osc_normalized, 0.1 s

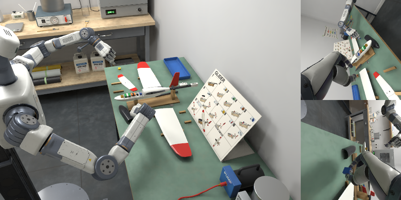R 612 -63 57, 50 29 -82, -49 87 0, 9, tips 15 29 124, 15 62 126, 7 45 63, -10 42 57, -22 41 51. L 579 300 238, 58 -4 -81, -4 100 -7, 13, tips 15 -28 124, 15 -67 125, 6 -44 74, -10 -40 66, -21 -39 60. Base. Camera 228 -1019 1000, 33 71 -62, 91 -42 -1

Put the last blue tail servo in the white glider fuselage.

[0.003, 0.017, 0.032, -0.007, 0.018, -0.042, 1.00, 0.000, 0.000, 0.000, 0.000, 0.000, 0.000, 0.000, 0.000, 0.000, 0.000, 0.000, 0.000, 0.000, 0.000, 0.000, 0.000, 0.000, 0.000, 0.000, 0.000, 0.000, 0.73, 0.000, 0.000, 0.000, 0.000, 0.000, 0.000, 0.000, 0.000, 0.000, 0.000, 0.000, 0.000, 0.000, 0.000, 0.000, 0.000, 0.000, 0.000]
